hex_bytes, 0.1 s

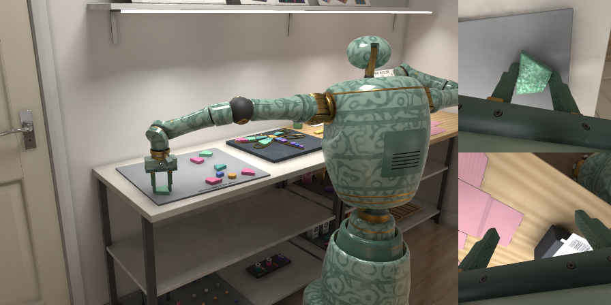R 834 485 2002, 0 100 0, -19 0 -98, 110. L -239 609 1373, 0 100 0, -96 0 -26, 45. Base. Camera 638, 0 32 95, 100 0 0

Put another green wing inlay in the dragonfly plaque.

8008008008008008000007FD8027D3800800800A18800800800
